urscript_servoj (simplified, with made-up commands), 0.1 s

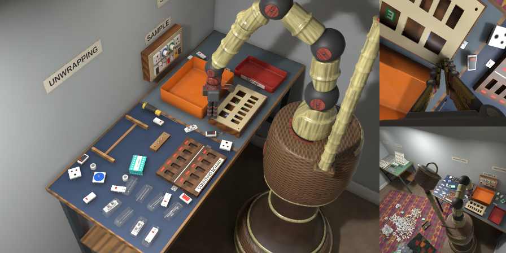R joints 11 8 42 105 -1 25 -23, 464 -88 63, 0 0 -100, -22 98 0, 7. Torso joints 257. Base. Camera 248 1228 1474, 16 -64 -75, -97 -24 0
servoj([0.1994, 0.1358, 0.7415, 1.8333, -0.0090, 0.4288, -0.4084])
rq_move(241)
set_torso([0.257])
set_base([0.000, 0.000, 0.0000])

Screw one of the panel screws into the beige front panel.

servoj([0.2086, 0.1334, 0.7433, 1.8326, -0.0016, 0.4245, 0.1080])
rq_move(254)
set_base([0.000, 0.000, 0.0001])
